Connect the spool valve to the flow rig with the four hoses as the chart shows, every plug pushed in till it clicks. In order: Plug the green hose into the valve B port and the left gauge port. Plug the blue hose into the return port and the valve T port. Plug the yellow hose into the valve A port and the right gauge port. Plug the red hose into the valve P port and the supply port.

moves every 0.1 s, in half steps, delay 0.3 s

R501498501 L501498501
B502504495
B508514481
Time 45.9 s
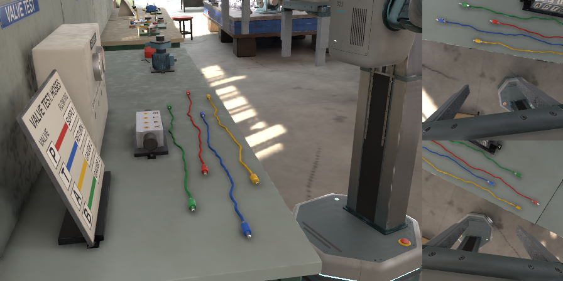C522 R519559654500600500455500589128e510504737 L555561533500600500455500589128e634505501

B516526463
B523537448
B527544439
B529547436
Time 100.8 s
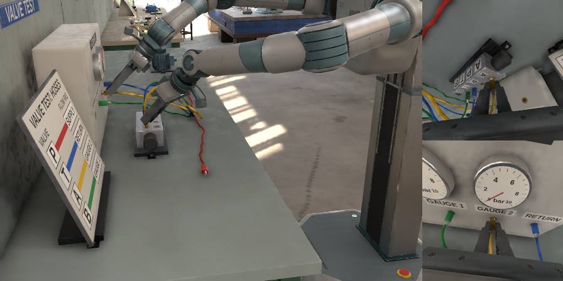C522 R408601610430571490485500599014e509527678 L447609559439570537448500414015e557543488

L504558501
R466500498 L507554498
R479500499497500506500 L506538500497500492500
R493500502500500503500 L504518501498502493500
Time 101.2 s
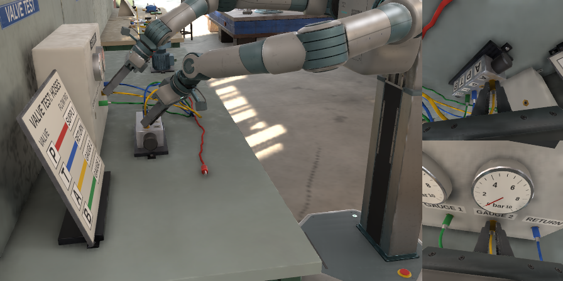C522 R406601610430571490485500599015e509529675 L447611559439570536448499414015e556544489

R502498504500500500500 L503504500498502496500
R509498503 L503494500500500497500
R510498504 L503490500500500500500
hold
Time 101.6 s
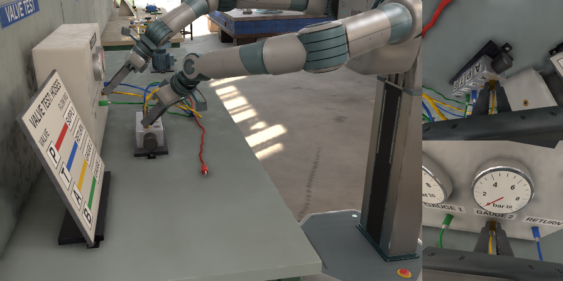C522 R406601610430570489485500599015e509528675 L447611559439570537448499414015e556544489

hold
hold
hold
R506498503499500499513 L501494501499498501513
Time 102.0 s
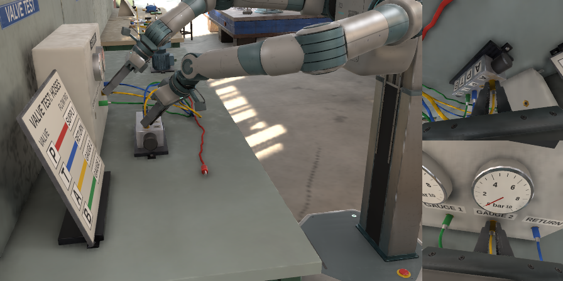C522 R406601610430570489485500599015e509526678 L447611559440570538448501415015e557544487

R501498501 L500498500
hold
R504496501500500500500 L504502501499500499500
R511488503 L511490497
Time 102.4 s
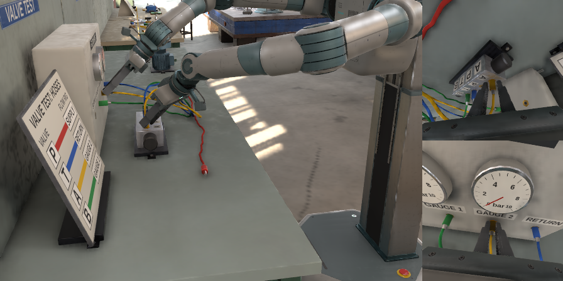C522 R406601610430570489485500599015e509526678 L447610559439570537448500415028e557543487

R523478505 L522478491
R536464512500504500500 L533460482497502497500
R549450518500508500500 L545450476493504496500
R560440532500516500500 L549444472484508491500
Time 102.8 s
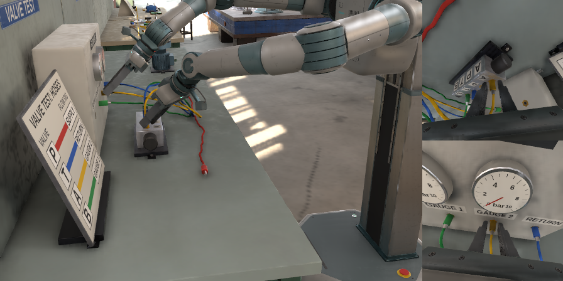C522 R407600610430570489485500599028e509525679 L448610559440571537448500415028e558543487

R566436546500526500500 L550446470476512485500e510438493
R568440562500536500500 L547450470467518480500e496428507
R567450574501542499500 L547454470463520476500
R565466583501546499500 L546454472461522474500
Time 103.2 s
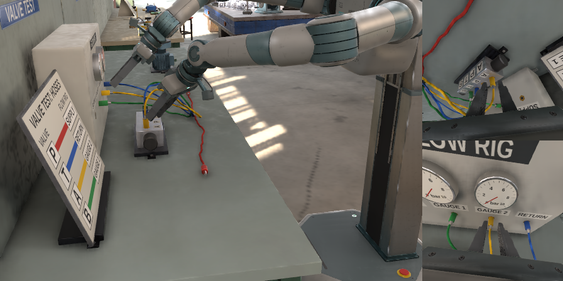C522 R416591614429570494492500600028e511516684 L455602554444575534445496416028e562536483

R565484592501548499500 L544458470460520473500
R565502597500550500500 L543460469460520473500
R565514600500550500500 L543466469458522474500
R565522603500550500500 L543478469458522474500
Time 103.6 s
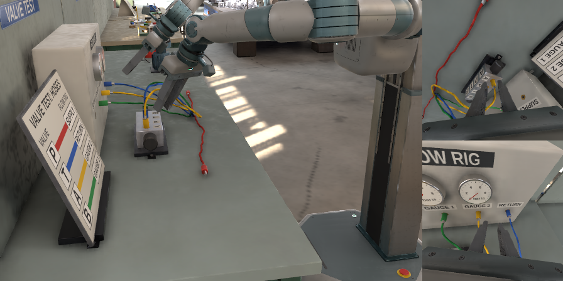C522 R425585624429570509512500599028e512510688 L461596550456586524436489424028e561527484

R565524603500550500500 L542490468458522474500
R565524603501550499500 L540506466458520474500
R565524603500550497500e501504520 L540520466458520474500
R568524603500550497500 L539534465458520474500
